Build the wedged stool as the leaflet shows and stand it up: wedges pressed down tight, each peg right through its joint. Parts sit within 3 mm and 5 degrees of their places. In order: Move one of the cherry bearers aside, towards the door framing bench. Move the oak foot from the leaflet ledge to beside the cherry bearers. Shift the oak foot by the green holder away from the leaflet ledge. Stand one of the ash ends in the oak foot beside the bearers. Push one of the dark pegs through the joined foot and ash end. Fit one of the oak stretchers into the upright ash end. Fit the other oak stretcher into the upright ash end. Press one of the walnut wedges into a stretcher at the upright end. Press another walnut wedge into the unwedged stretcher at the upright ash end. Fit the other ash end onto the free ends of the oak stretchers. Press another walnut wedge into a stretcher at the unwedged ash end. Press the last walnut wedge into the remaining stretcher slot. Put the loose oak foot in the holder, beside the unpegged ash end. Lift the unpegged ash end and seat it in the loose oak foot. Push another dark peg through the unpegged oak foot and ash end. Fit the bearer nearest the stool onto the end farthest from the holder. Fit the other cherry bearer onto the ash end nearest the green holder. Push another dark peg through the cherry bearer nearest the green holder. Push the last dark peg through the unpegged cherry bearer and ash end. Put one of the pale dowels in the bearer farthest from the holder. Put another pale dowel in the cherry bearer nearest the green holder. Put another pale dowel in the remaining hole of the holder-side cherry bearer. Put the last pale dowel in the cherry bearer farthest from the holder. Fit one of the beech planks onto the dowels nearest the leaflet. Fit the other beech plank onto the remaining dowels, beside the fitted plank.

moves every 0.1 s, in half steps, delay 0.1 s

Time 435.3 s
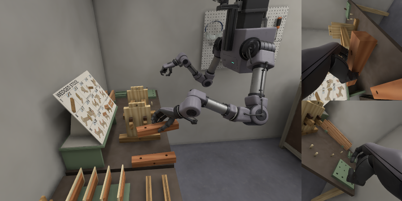C524 R528591604470594514405471494008t515530608i522563610m505543574r489540566l473538559e624608604 L506605428431570485525504403038t515480624i523427625m505427625r487430621l468433609e620593416

L499404507501504498500
L483414514503508500500
L461424528503510500500
L444432539502514501500
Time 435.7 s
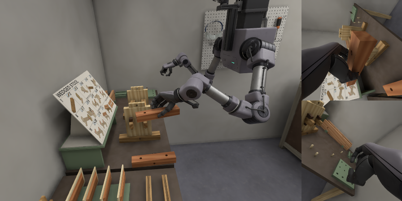C524 R528591604470594514405471494008t515530608i522563610m505543574r489540566l473538559e624608604 L505586430431571488521505402038t515480624i523427625m505427625r487430621l468433609e610587415

L438434550499518502500
L444436555499520502500
L446450559499516502500
L441468558496508502500
